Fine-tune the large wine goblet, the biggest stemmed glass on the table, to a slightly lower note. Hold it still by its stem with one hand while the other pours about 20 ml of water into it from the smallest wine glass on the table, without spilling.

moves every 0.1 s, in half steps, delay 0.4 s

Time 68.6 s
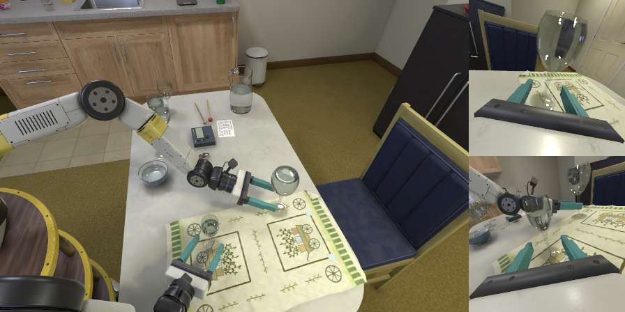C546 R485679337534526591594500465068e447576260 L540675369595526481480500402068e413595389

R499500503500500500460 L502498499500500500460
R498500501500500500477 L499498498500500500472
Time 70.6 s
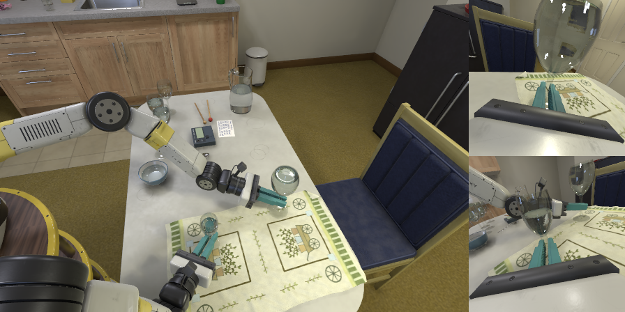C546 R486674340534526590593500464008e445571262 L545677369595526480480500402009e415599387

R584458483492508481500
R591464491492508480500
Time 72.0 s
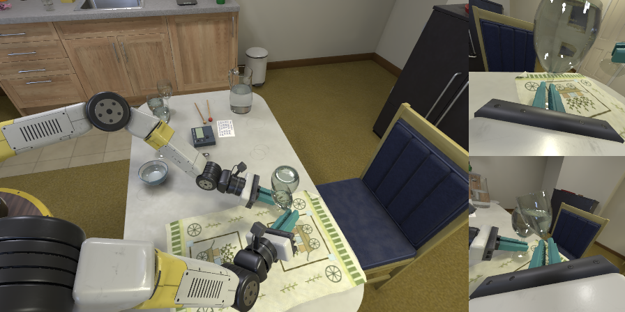C546 R548649345561523576574449456008e444572273 L545677369595526480480500402009e415599387

R532494537491500484500
R520496522494500490500
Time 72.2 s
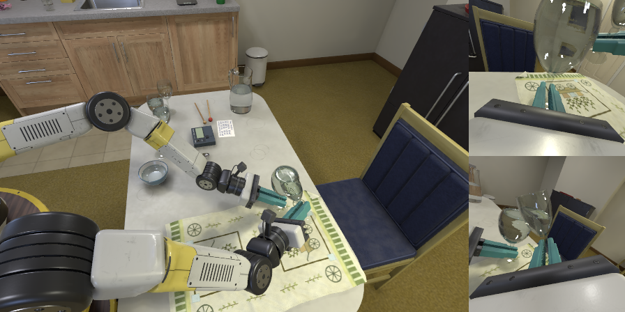C546 R556647351564521574569441458008e445579278 L545677369595526480480500402009e415599387

R509496511
R500498504499502498500
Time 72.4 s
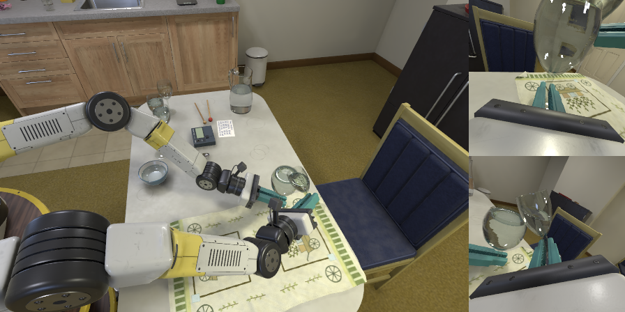C546 R560646355565520573565436460008e445582280 L545677369595526480480500402009e415599387

hold
hold
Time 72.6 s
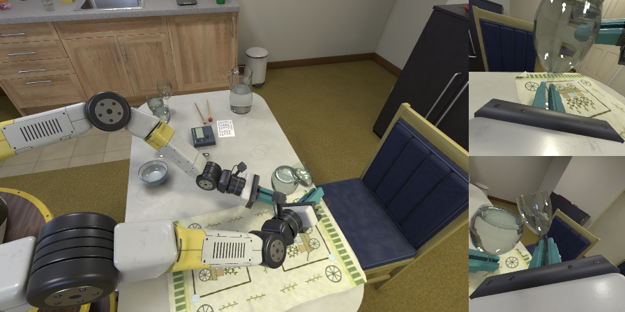C546 R564646359566519573562431462008e445588283 L545677369595526480480500402009e415599387

hold
hold
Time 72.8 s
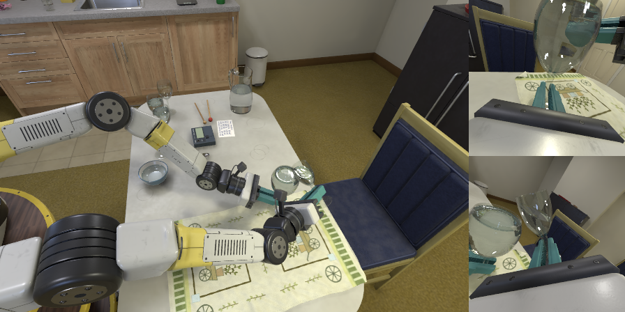C546 R565646360567519572561430462008e445591285 L545677369595526480480500402009e415599387

hold
R494498496
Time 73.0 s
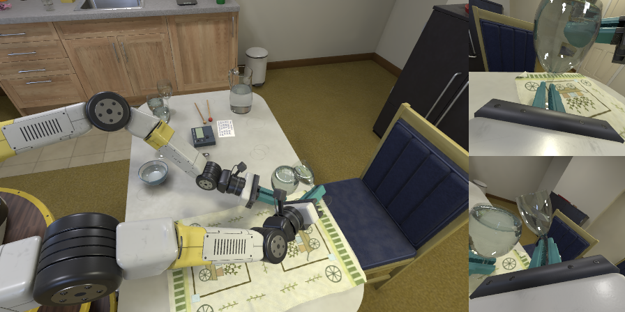C546 R565646360567519572560430462008e445591285 L545677369594526480480500402009e415599387

hold
hold
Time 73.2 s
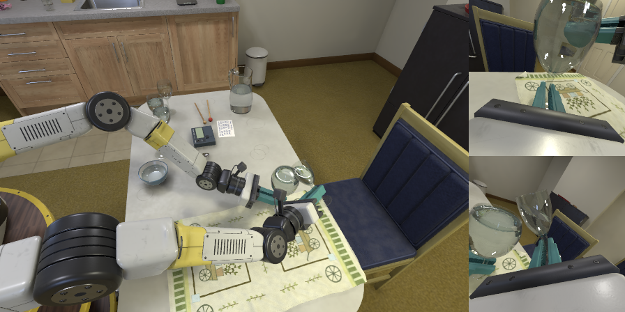C546 R565646360567519572560430462008e445591285 L545677369594526480480500402009e415599387

hold
hold
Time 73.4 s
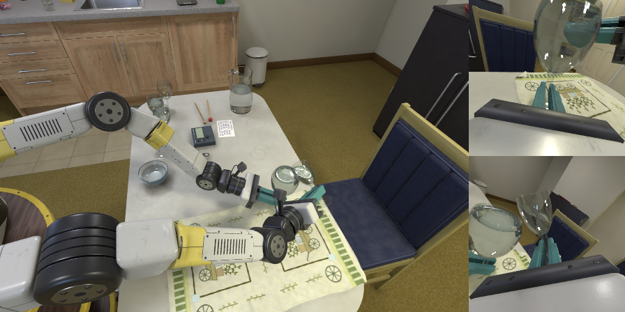C546 R564646360567519572560430462008e445590285 L545677369594526480480500402009e415599387

hold
hold
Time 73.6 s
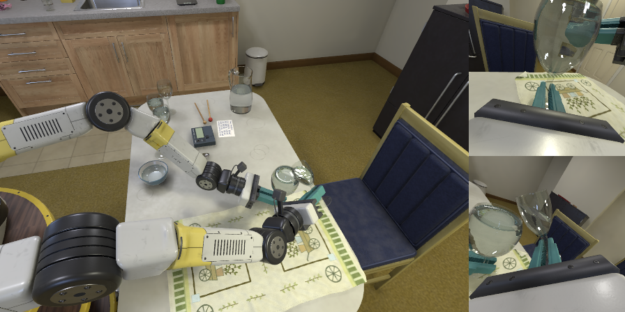C546 R564646360567519572560430462008e445590285 L545677369595526480480500402009e415599387

hold
hold
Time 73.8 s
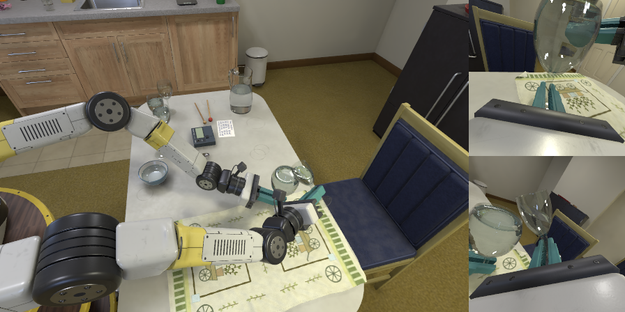C546 R564646360567519572560430462008e445590285 L545677369595526480480500402009e415599387

hold
R496492500496498491500
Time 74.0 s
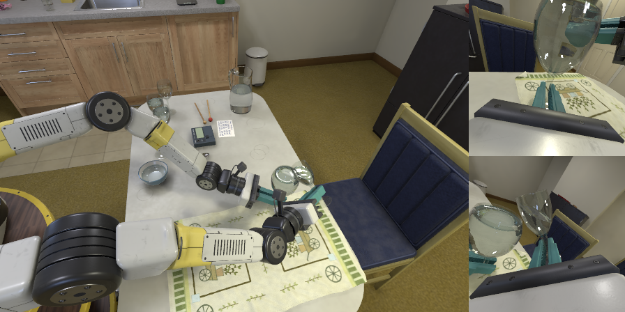C546 R564646360567519572560430462008e445590285 L545677369595526480480500402009e415599387

R496486502490498480500
R497482499486500476500e495506515
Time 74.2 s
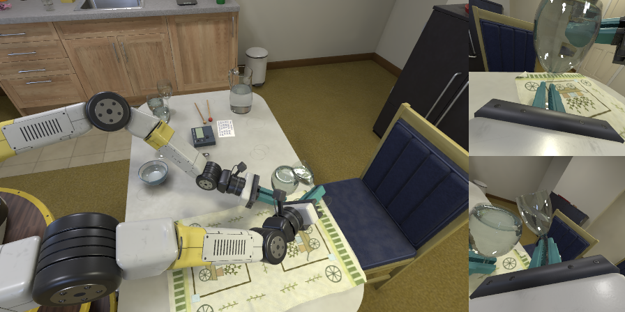C546 R564646360567519572560430462008e445590285 L545677369595526480480500402009e415599387

R501480497485500474500
R502480495486500476500
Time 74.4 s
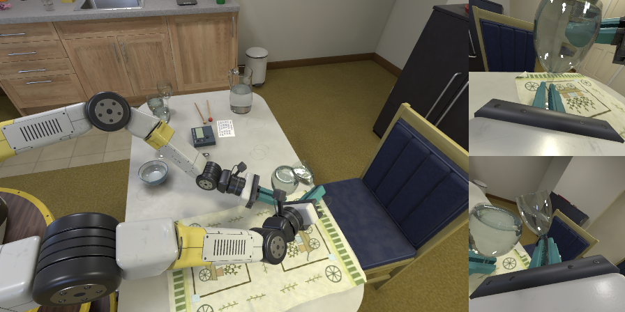C546 R564646360567518572559428463008e445590285 L545677369595526480480500402009e415599387

R502482495487500477500
R498484496489500483500
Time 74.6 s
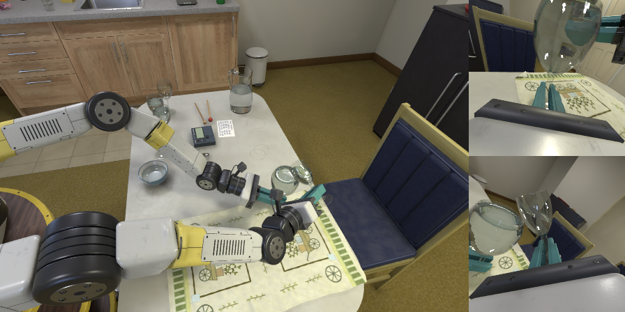C546 R564644360568516571552421468009e445589286 L545677369595526480480500402009e415599387

R498490496494502490500
R498492496497502493500
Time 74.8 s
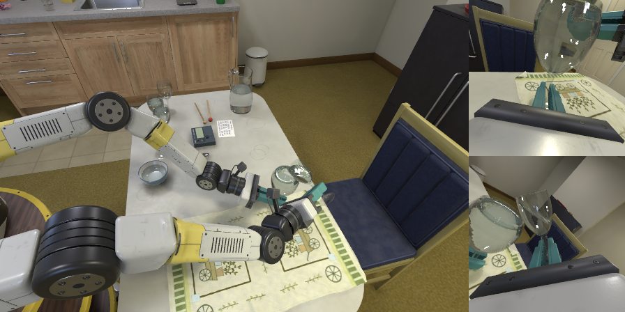C546 R565642360570513570544414473008e444589287 L545677369594526480480500402009e415599387

R497494499497500493500
R498492496494500491500
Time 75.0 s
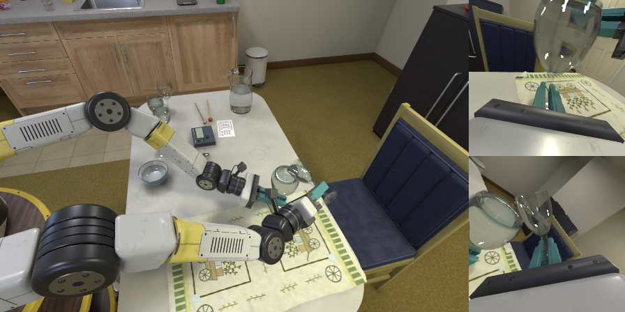C546 R565641359570511570538410477008e444589287 L545677369595526480480500402009e415599387

R498490496494500491500
R497490497495500493500
